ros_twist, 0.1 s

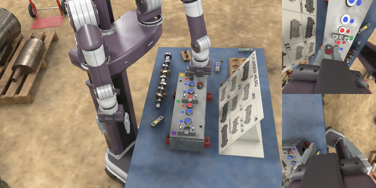R 283 -334 231, 1 0 -100, -79 -61 0, 94. L 408 97 217, 0 1 -100, -87 -50 -1, 28. Base. Camera 975 -797 1196, -53 49 -69, 75 65 -12

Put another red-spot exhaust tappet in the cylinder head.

right_twist: {linear: {x: 0.000, y: 0.000, z: 0.000}, angular: {x: 0.00, y: 0.00, z: 0.00}}
right_gripper: {position: 0.094}
left_twist: {linear: {x: 0.052, y: -0.234, z: -0.009}, angular: {x: 0.00, y: 0.00, z: 0.00}}
left_gripper: {position: 0.017}
cmd_vel: {linear: {x: 0.000, y: 0.000}, angular: {z: 0.00}}
